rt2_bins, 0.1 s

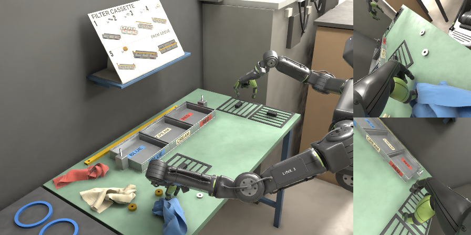R 561 -304 145, 0 0 -100, 99 16 0, 60, tips 15 9 124, 24 84 125, 6 84 125, -10 40 66, -21 39 60. L 569 393 20, 19 0 -98, 4 100 0, 16, tips 15 -25 124, 16 -69 125, 6 -43 74, -10 -40 66, -22 -39 59. Base. Camera -14 1237 915, 48 -74 -48, -85 -52 -5

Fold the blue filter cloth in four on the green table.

0 128 128 128 128 128 128 95 128 128 128 128 128 128 128 128 128 128 128 128 128 128 128 128 128 128 128 128 128 211 128 128 128 128 128 128 128 128 128 128 128 128 128 128 128 128 128 128
